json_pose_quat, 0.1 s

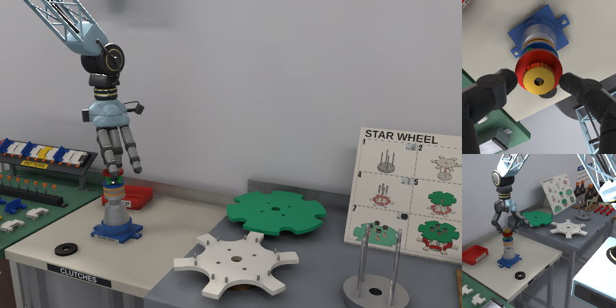R 670 39 217, 0 0 -100, -59 -81 0, 46, tips 0 -36 176, 30 124 158, 0 33 178, -30 124 157. Base. Camera -260 -703 595, 88 37 -29, 39 -92 1
{"arm": {"position": [0.670, 0.039, 0.217], "rotation": [0.001, 0.951, -0.308, 0.003], "gripper": 0.046, "thumb": [0.000, -0.036, 0.176], "index": [0.030, 0.124, 0.158], "middle": [0.000, 0.033, 0.178], "ring": [-0.030, 0.124, 0.157]}, "base": [0.000, 0.000, 0.000]}

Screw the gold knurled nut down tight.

{"arm": {"position": [0.670, 0.039, 0.218], "rotation": [0.001, 0.995, -0.095, 0.003], "index": [0.030, 0.125, 0.158], "ring": [-0.030, 0.124, 0.158]}}
